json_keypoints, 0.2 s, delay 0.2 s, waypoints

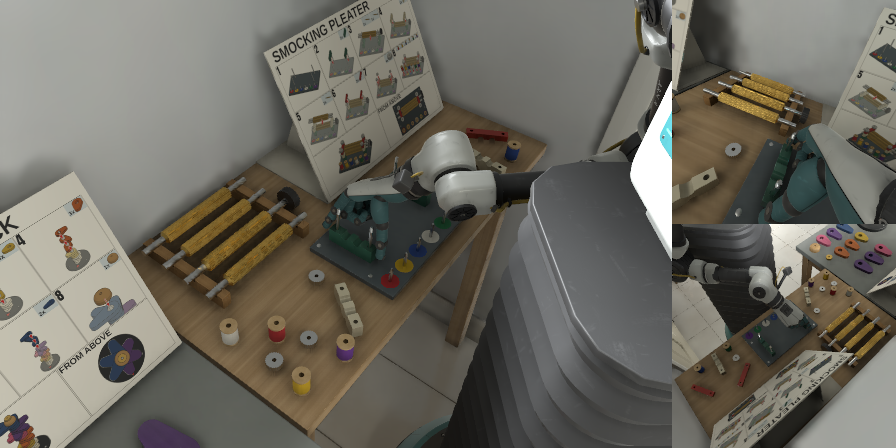R 338 -289 38, 24 29 -93, 78 -62 1, 69, tips 15 -10 123, 15 104 124, 6 43 75, -10 40 66, -21 39 60. Base. Camera 412 418 789, -4 -70 -71, -100 3 3
{"arm": {"points": [308.6, -323.9, 149.1, 302.8, -261.6, 37.4, 372.4, -317.0, 38.3], "thumb": [14.9, -10.2, 123.4], "index": [15.1, 104.2, 124.2], "middle": [6.1, 43.4, 74.5], "ring": [-9.6, 39.9, 65.8], "little": [-21.2, 38.6, 59.8]}, "base": [0.0, 0.0, 0.000]}

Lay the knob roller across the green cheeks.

{"arm": {"points": [309.3, -323.9, 176.4, 301.5, -261.3, 64.8, 372.4, -316.7, 65.1], "thumb": [14.9, -11.1, 123.1], "index": [15.2, 104.3, 124.3], "middle": [6.1, 43.4, 74.6], "ring": [-9.6, 39.9, 65.7], "little": [-21.0, 38.6, 59.9]}}
